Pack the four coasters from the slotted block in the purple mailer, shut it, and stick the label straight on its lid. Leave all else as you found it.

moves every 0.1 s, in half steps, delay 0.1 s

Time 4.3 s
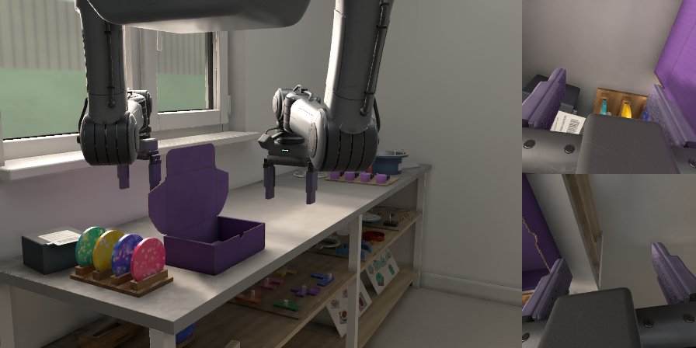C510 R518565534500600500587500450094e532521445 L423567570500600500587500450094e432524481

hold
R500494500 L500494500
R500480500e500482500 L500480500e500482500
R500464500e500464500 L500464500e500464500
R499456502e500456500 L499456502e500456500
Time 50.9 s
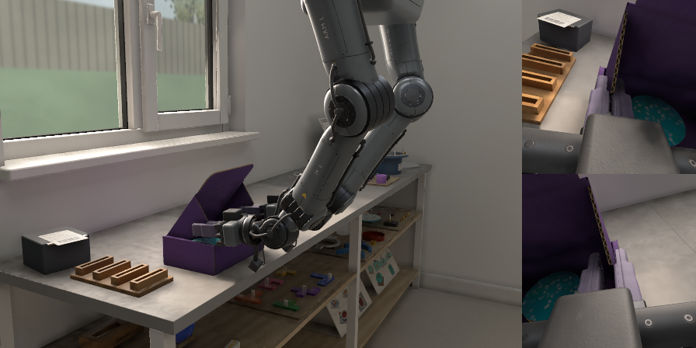C510 R490583582416511553554504584016e592507552 L463583539412510547547496588007e543508467

R567472473513484484500
R542456502523472470500e615474567 L502502501
R524448521530464463500
R517446522531460461500
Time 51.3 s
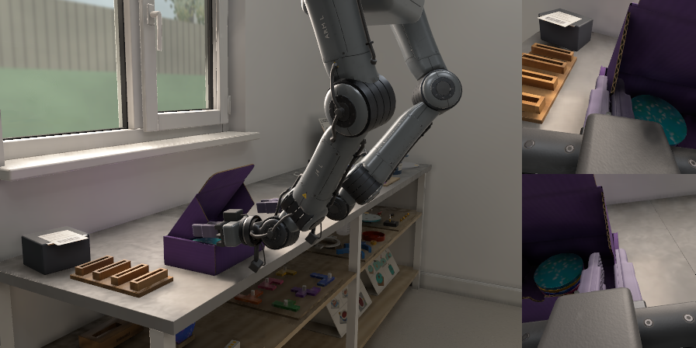C510 R503574578410521539536481592027e615501564 L464583538412511547547496588007e543508467

R512446524529460460500
R507446525529460462500
R497442523530460463500
R490438520531460461500
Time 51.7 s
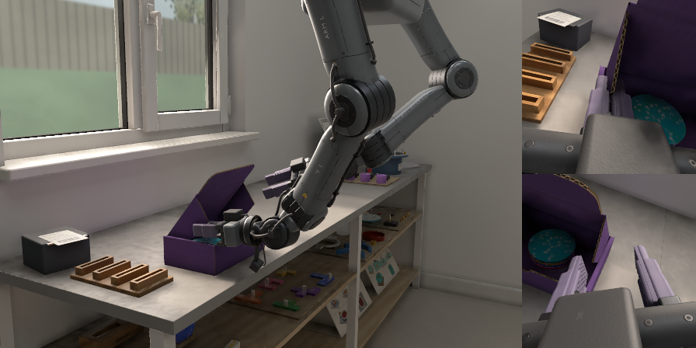C510 R505562583411542519497455589056e628493590 L464583538412511547547496588007e543508467

R477432519529462460500
R466428519529462460500
R457428515529460462500
R453430509529462462500
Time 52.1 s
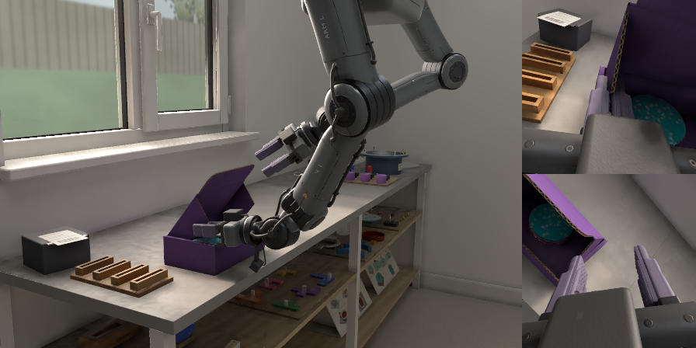C510 R499548587422562507462444573056e623489609 L464583538412511547547496588006e543508467

R445452482526468468500
R435478452521476474500
R432500429512484481500e394566467
R433514421507490488500e389552476
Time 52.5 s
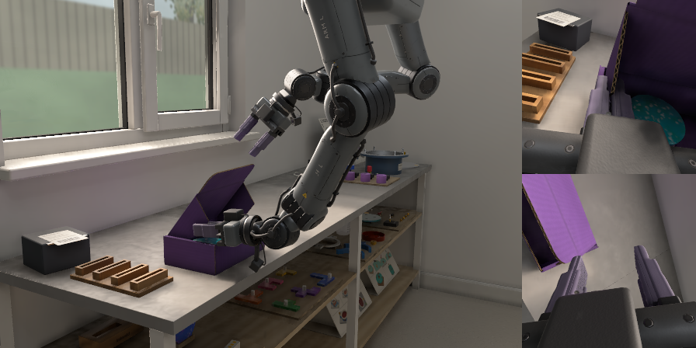C510 R486540580436577503435444551056e603500610 L463583539412511547547496588007e543508467

R436520418506492492500
R443522418506492492500
R464524429504494491500
R490526444500496489500
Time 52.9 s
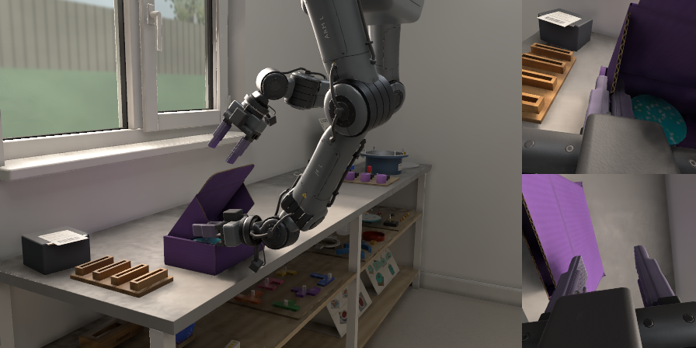C510 R473544562442581503428447544056e579507606 L463583538412511547547497588007e543508467

R516530461496498490500
R528534473493500491500
R528540484494500489500
R520546489494500489500
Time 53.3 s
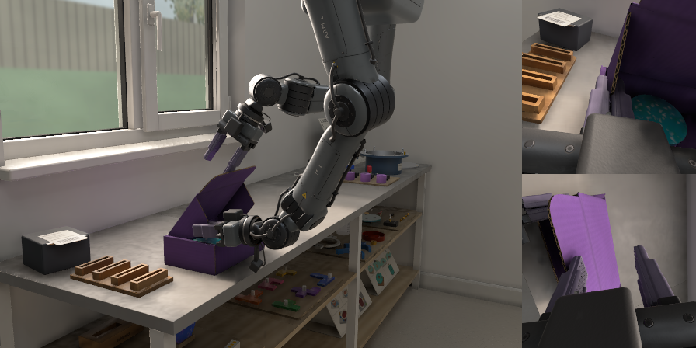C510 R476552554449586500423455545055e581509600 L464584538412511547547497588007e543508467

R509552493494500489500
R501556498493500491500
R491554505493500491500
R488546508495500491500
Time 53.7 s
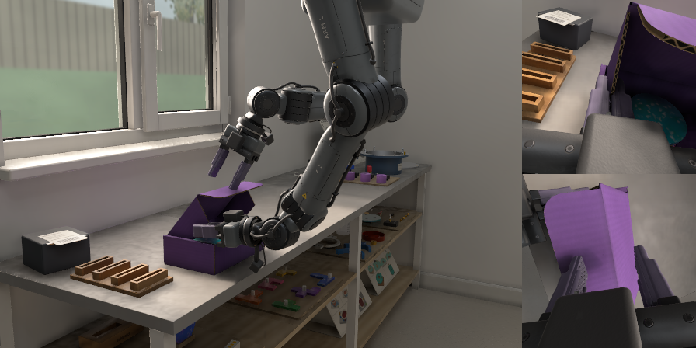C510 R477561554455589496420462546056e585511588 L463583538412511547547496588007e543508467

R498516504499500497500
R510490497502500505500 L500498500500500500510
R510486497
L502500501
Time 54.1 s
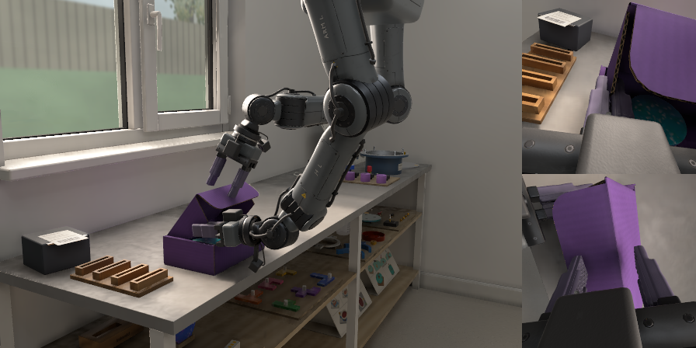C510 R477562553456590495419463546056e586511589 L463583538412511547547496588007e543508467

hold
R499502502 L506500496
L536496476497502501500
L558490453494506500500
